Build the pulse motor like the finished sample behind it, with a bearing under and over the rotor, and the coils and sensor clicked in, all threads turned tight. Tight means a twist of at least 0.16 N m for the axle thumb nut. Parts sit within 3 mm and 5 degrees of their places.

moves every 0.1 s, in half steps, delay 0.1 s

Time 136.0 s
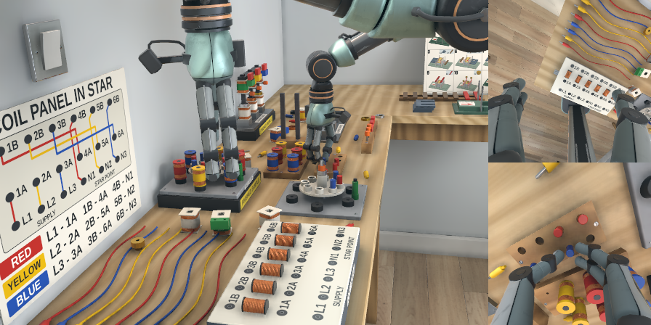C519 R541615583500600500434500424016t500483645i512516647m488515646e610516577 L487553415500600500487500599127t500575645i512426647m488426647e565513416

Rt500504500i500495500m500497501
Rt500505500m500496501
Ri500494500m500495500
Rt500505500i500494500m500494500
Rt500505500i500499500m500494500
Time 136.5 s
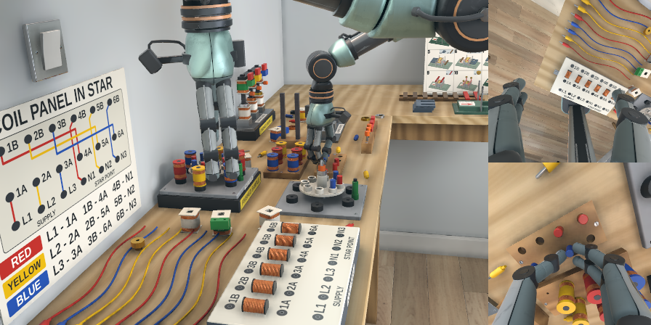C519 R541615583500600500434500425007t500487645i512512647m488511647e610516577 L487553415500600500487500599127t500575645i512426647m488426647e565513416

Rt500499500m500494500
Rt500502499i500496498m500499499
Rt500505498i500492497m500498498
R502496499t500508497i500491497m500497498
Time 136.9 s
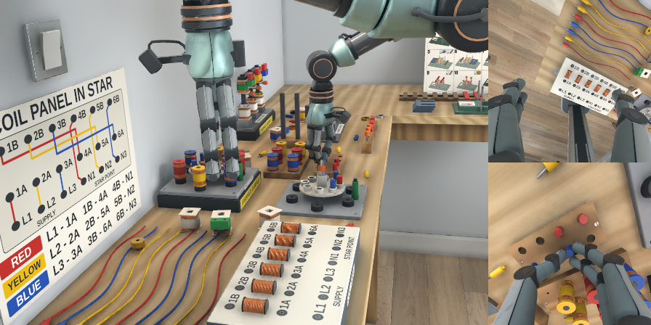C519 R541615583500600500434500425004t500488646i512512647m488506646e610516577 L487553415500600500487500599127t500575645i512426647m488426647e565513416

R501490497
R502482495500498500500m500498499
R499468486498496501500t500505498
R495456472498494501500
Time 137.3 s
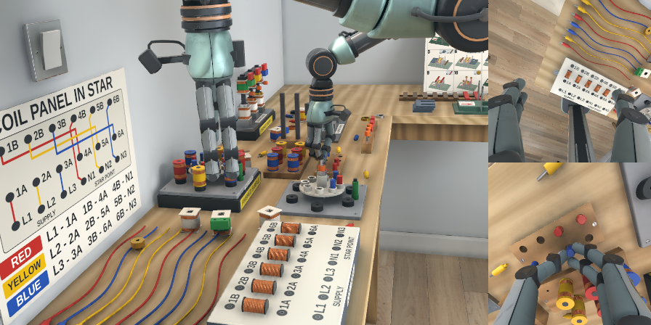C519 R541613582500600500435500424000t500490645i512512647m488503645e611515578 L487553415500600500487500599127t500575645i512426647m488426647e565513416

R487448447498490501500
R482448428496486501500
R476456413496486500500
R473464401496484500500
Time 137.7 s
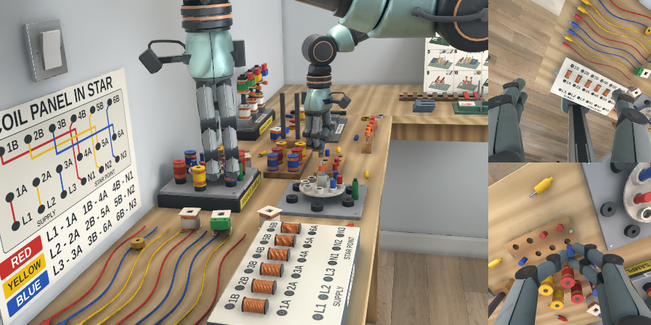C519 R538603571499600498441498419000t500490645i512512647m488503644e612513580 L487553415500600500487500599127t500575645i512426647m488426647e565513416

R472478397496484500500
R473490401496486501500
R477500410496486501500
R481508426496488500500
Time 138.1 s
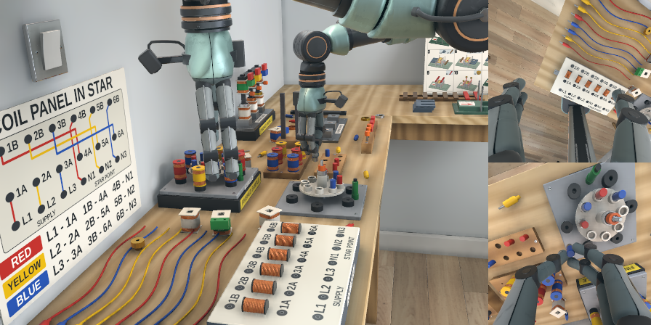C519 R532599549499600495451495413000t500490645i512512647m488503644e610524567 L487553415500600500487500599127t500575645i512426647m488426647e565513416

R489510455497492499500
R496510478500494500500
R501506491
hold
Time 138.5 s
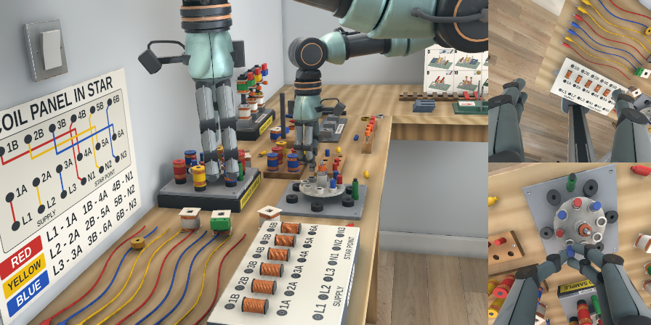C519 R529602541500600494456494410000t500490645i512512647m488503644e607530556 L487553415500600500487500599127t500575645i512426647m488426647e565513417

hold
hold
R502504499498500501500
R502510499
R502514499
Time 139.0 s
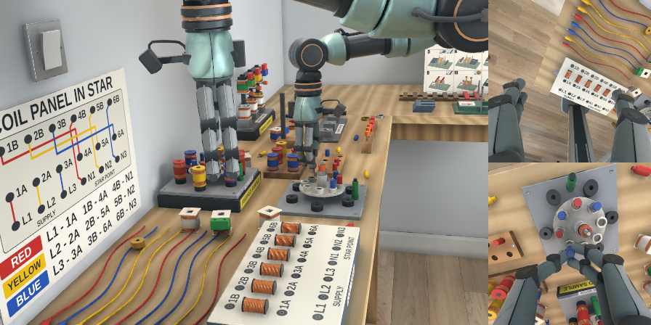C519 R529602541500600493456494410000t500490645i512512647m488503644e607530556 L487553415500600500487500599127t500575645i512426647m488426647e565513417

R501518497
R501518497
R502512499
R502506499
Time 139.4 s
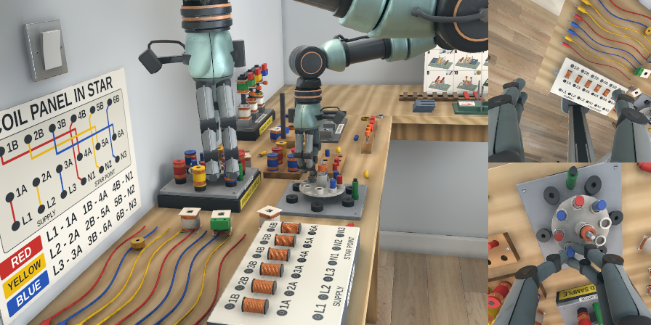C519 R529606541500600493456493410000t500490645i512512647m488503644e607531554 L487553415500600500487500599127t500575645i512426647m488426647e565513417

hold
hold
hold
Rt500502499i500495498
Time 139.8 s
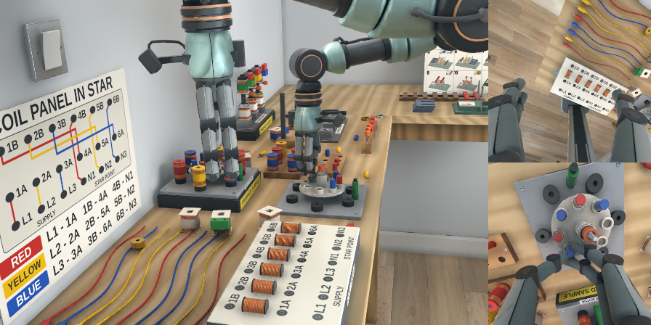C519 R529607541500600493456493410000t500490645i512512647m488503644e607531553 L487553415500600500487500599127t500575645i512426647m488426647e565513417

R502496499t500500499i500499500
Rt500498500i500502500m500502500
Rt500498500i500503500m500503500
Rt500496500i500504499m500505500
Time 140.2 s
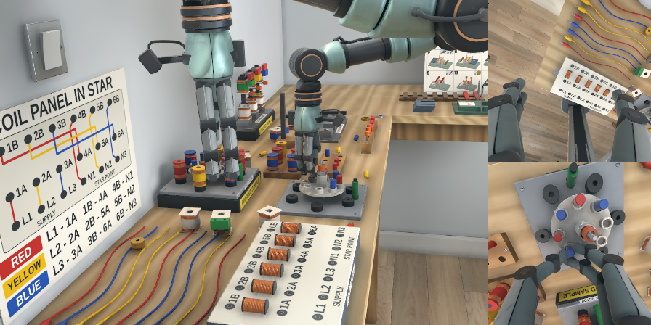C519 R529607541500600493456493410002t500489645i512513648m488503644e607531554 L487553415500600500487500599127t500575645i512426647m488426647e565513417

Rt500495500i500505499m500508501
Ri500502499m500509501
Rm500507502
R502494499i500499500m500505501
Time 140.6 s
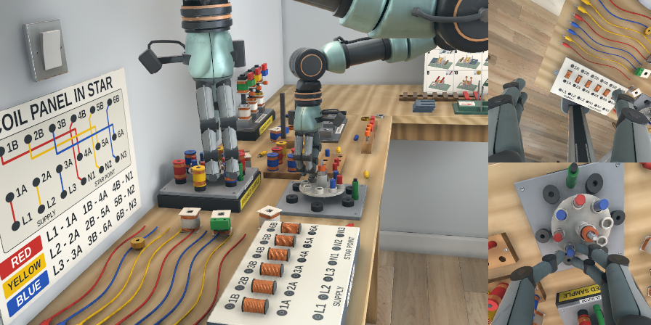C519 R529607541500600493456493410013t500484645i512517647m488511645e607531554 L487553415500600500487500599127t500575645i512426647m488426647e565513417

R502486499
R506474504500496500500
R510462515502490499500
R520462535503486501500
